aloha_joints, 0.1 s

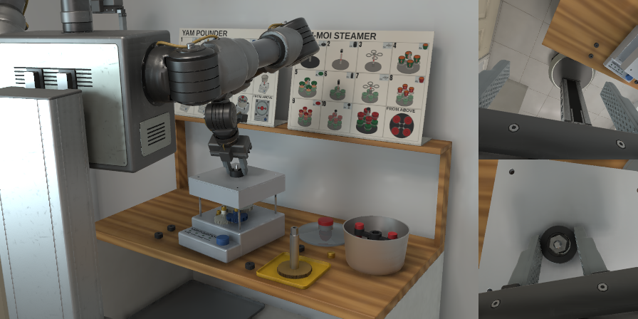R joints 98 18 -121 121 -66 -37 8, 518 -150 216, 50 2 -87, 4 -100 0, 39. L joints 143 17 -139 72 -84 55 126, 560 297 590, 0 0 -100, 0 -100 0, 110. Torso joints 927. Camera -965 -808 703, 88 39 -27, 39 -92 -3
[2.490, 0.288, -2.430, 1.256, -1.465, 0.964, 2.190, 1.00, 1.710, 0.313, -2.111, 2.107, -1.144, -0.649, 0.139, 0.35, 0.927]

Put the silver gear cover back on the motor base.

[2.491, 0.290, -2.428, 1.259, -1.465, 0.962, 2.193, 1.00, 1.680, 0.312, -2.118, 2.090, -1.131, -0.676, 0.121, 0.00, 0.927]
